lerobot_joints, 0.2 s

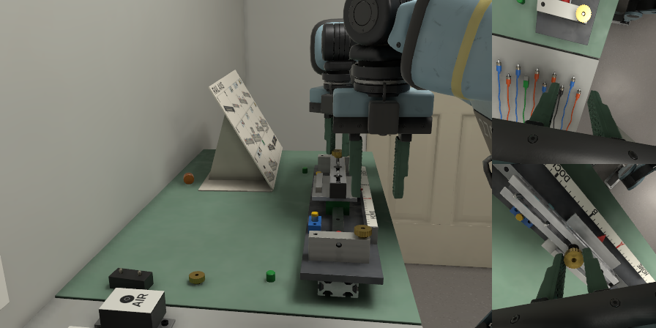R joints 118 11 -80 102 -85 99 -148, 411 20 1020, 0 1 -100, -86 50 0, 24. L joints 141 79 -95 124 -74 104 -44, 369 379 1066, 0 0 -100, -100 0 0, 40. Torso joints 421. Base. Camera 428 964 1268, 17 -94 -28, -98 -17 -3
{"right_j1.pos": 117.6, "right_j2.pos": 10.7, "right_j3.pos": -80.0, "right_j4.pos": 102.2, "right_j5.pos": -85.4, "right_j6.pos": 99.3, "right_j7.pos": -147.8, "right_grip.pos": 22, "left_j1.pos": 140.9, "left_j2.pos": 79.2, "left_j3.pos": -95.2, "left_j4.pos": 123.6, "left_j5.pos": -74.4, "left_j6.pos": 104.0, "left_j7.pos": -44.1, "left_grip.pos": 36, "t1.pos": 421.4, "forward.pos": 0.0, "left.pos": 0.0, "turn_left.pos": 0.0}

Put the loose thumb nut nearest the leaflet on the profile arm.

{"right_j1.pos": 117.1, "right_j2.pos": 10.8, "right_j3.pos": -80.4, "right_j4.pos": 102.4, "right_j5.pos": -86.0, "right_j6.pos": 98.9, "right_j7.pos": -147.7, "right_grip.pos": 0, "left_j1.pos": 140.9, "left_j2.pos": 79.2, "left_j3.pos": -95.2, "left_j4.pos": 123.6, "left_j5.pos": -74.4, "left_j6.pos": 104.0, "left_j7.pos": -44.1, "left_grip.pos": 36, "t1.pos": 421.4, "forward.pos": 0.0, "left.pos": -0.2, "turn_left.pos": 0.0}
